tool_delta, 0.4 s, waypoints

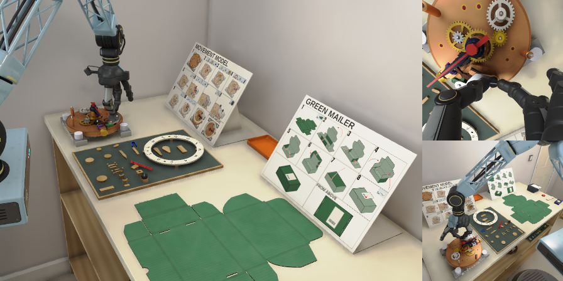R -335 719 1567, 0 100 1, 17 -1 98, 13, tips 0 -17 175, 30 106 170, 0 19 177, -30 105 171. Base. Camera 804, 2 47 88, 100 -5 0

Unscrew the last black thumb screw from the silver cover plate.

R501500500501501513502t500499500i500505497m500501500r500505497 B500500500
